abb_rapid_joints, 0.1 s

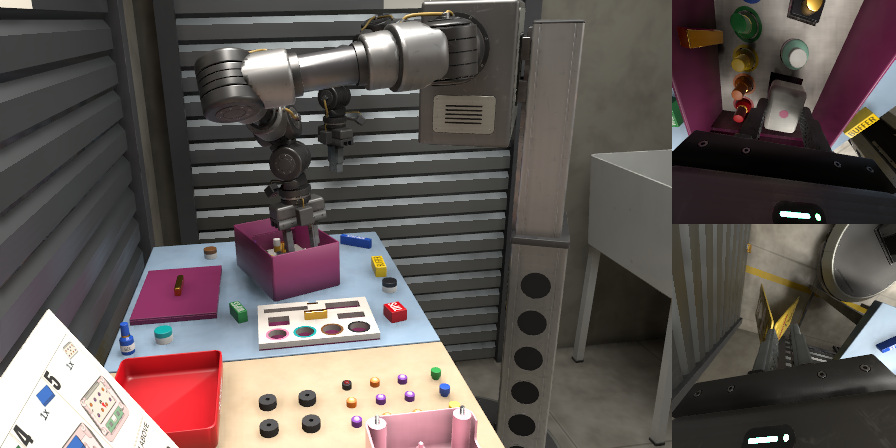R joints 94 40 -113 114 -70 -5 -75, 461 -280 132, 0 0 -100, -84 54 0, 19. L joints 85 34 -118 123 -65 -14 -47, 367 232 70, -9 -2 -100, -67 -74 7, 45. Torso joints 807. Base. Camera -83 1327 553, 30 -89 -33, -95 -31 -2
T_ROB_R: MoveAbsJ [93.9,40.1,-113.1,113.6,-69.9,-5.4,-75.3], vmax, fine, tool0;
T_ROB_R: g_MoveTo 18.8;
T_ROB_L: MoveAbsJ [85.2,34.2,-117.6,123.0,-65.5,-14.3,-46.9], vmax, fine, tool0;
T_ROB_L: g_MoveTo 45.2;
Set_torso [806.6];
Set_base [0.0,0.0,0.0];

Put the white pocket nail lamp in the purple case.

T_ROB_L: MoveAbsJ [85.1,33.9,-117.5,122.3,-65.4,-14.1,-47.3], vmax, fine, tool0;
T_ROB_L: g_MoveTo 37.4;
Set_base [-0.1,0.0,0.0];
